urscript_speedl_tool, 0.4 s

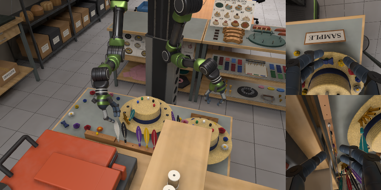R -155 863 895, 38 92 -9, 38 -7 92, 26, tips 0 -22 146, 12 21 147, -12 21 146. L 410 915 1073, 0 100 0, 88 0 -48, 40, tips 0 29 146, 12 -28 146, -12 -28 146. Base. Camera 1086, -1 62 78, 100 1 0

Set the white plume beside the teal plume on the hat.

speedl(in_tool([0.045, -0.012, 0.129, -0.01, 0.00, 0.00]), a=5) # right
rq_move(206) # right
set_thumb([0.000, 0.006, 0.000]) # right
set_index([0.000, -0.005, 0.000]) # right
set_middle([0.000, -0.004, 0.000]) # right
speedl(in_tool([0.000, 0.000, 0.000, 0.00, 0.00, 0.00]), a=5) # left
rq_move(175) # left
set_thumb([0.000, 0.000, 0.000]) # left
set_index([0.000, 0.000, 0.000]) # left
set_middle([0.000, 0.000, 0.000]) # left
set_base([0.000, 0.000, 0.000])
